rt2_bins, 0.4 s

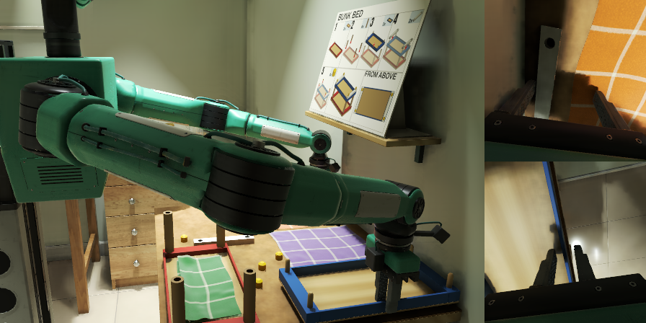R 672 -385 46, 0 0 -100, 0 -100 0, 28. L 785 219 24, 0 0 -100, -100 2 0, 90. Base. Camera 238 -996 518, 22 94 -26, 97 -22 0

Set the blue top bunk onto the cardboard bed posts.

0 128 128 119 128 128 128 191 128 128 122 128 128 128 46 128 128 128
